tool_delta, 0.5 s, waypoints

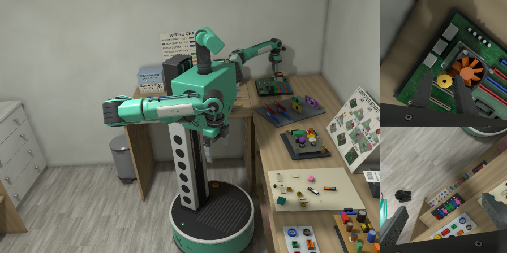R 26 726 1020, 0 100 0, 56 0 83, 110. L 550 980 2374, 1 100 0, 38 0 -93, 30. Base. Camera 1085, -6 51 86, 99 11 0

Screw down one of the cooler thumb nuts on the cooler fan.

R500499500500500500500 L499500501500499549489 B500500500
